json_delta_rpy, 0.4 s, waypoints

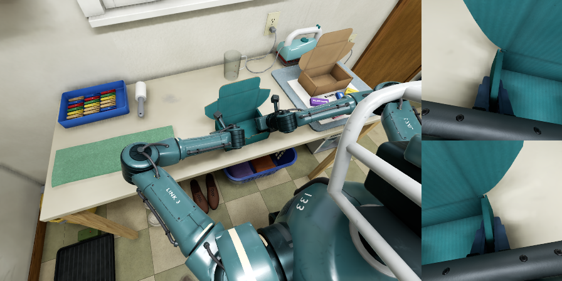R 529 -101 28, 68 2 -73, 2 -100 -1, 9. L 516 89 28, 65 1 -76, 2 -100 0, 9. Base. Camera 74 258 705, 52 -15 -84, -31 -95 -2

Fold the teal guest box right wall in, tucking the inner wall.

{"right": {"position": {"x": 1.1, "y": -3.7, "z": -20.5}, "rotation": {"roll": -3.7, "pitch": 0.7, "yaw": -0.1}, "grip": 0.20}, "left": {"position": {"x": -1.8, "y": 1.6, "z": -10.4}, "rotation": {"roll": 0.3, "pitch": 0.4, "yaw": -0.2}, "grip": 0.00}, "base": {"forward": -0.1, "left": 0.0, "turn_left": 0.0}}
